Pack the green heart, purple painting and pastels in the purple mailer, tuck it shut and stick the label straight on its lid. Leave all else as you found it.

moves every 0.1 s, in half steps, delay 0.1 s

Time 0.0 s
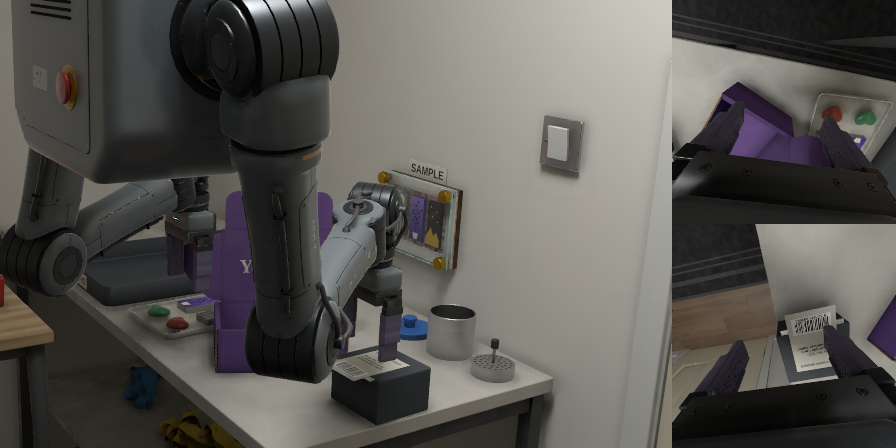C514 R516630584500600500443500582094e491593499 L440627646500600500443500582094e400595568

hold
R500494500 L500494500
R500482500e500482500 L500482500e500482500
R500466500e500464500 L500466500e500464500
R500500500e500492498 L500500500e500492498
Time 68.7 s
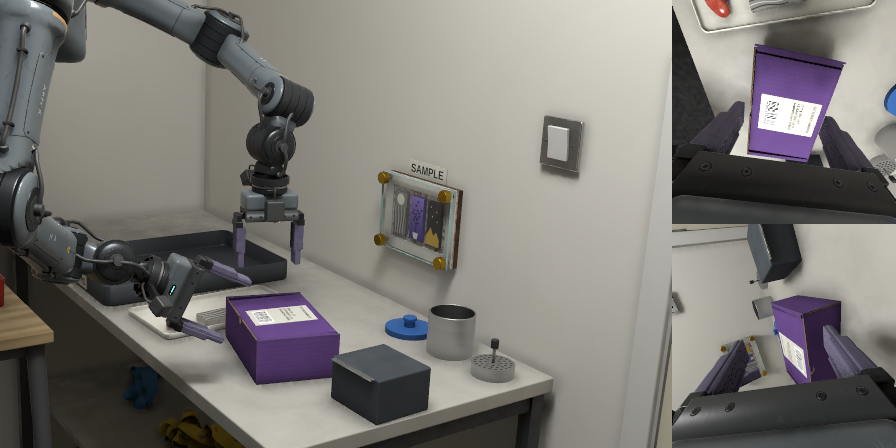C514 R464629616585542530460591486093e398567530 L474621658500600500594500533094e443526719

hold
hold
hold
hold
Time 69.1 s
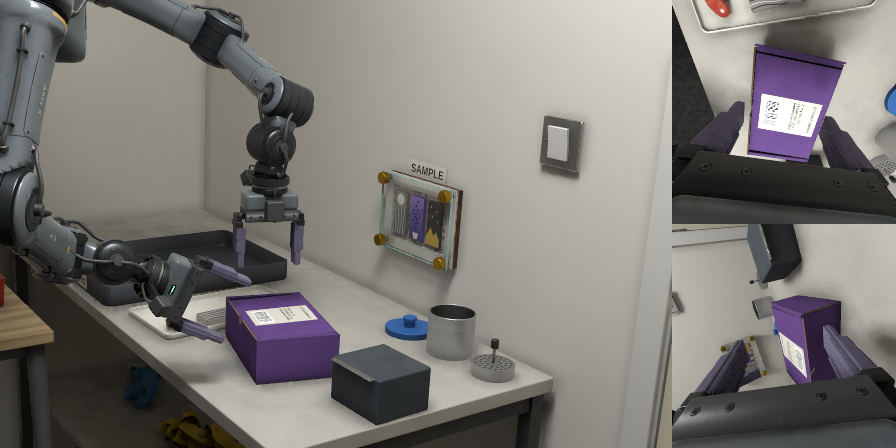C514 R464629616585542530460591486093e398567530 L474621658500600500594500533094e443526718

hold
hold
hold
hold
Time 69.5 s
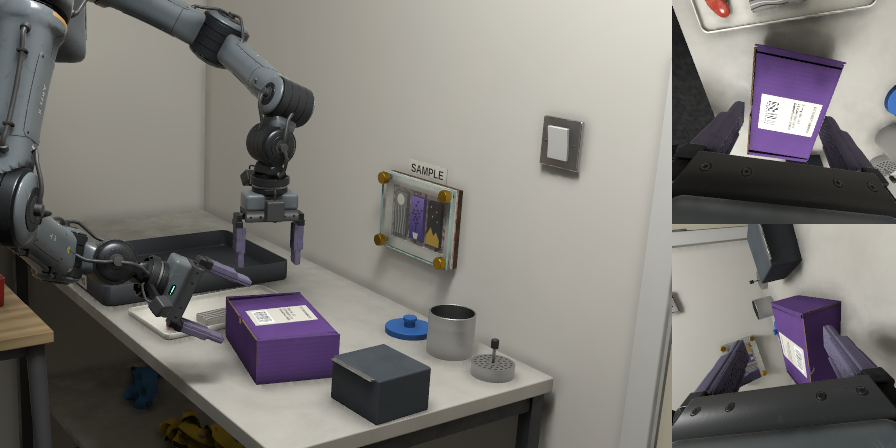C514 R463629616585542530460591486093e398567530 L474621658500600500594500533094e443526718

done
